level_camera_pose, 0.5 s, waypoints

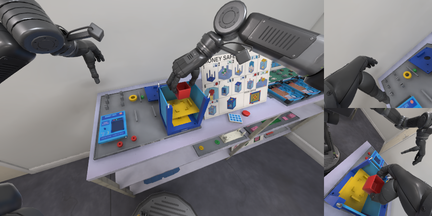R 68 256 346, -5 98 20, -95 2 -30, 45, tips 15 15 124, 24 75 125, 6 75 125, -10 43 56, -22 41 51. L -252 198 403, -4 97 26, 14 26 -96, 96, tips 15 14 123, 21 -107 124, 4 -107 125, -13 -108 121, -27 -102 103. Base. Head 12 38. Camera 472, -2 73 69, 100 3 0
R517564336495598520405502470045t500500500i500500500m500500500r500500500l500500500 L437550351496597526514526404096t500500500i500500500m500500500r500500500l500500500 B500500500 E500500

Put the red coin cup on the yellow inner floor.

R517580337495598521405502470030t501519497i499490498m500491498 Lt500501500l499497498
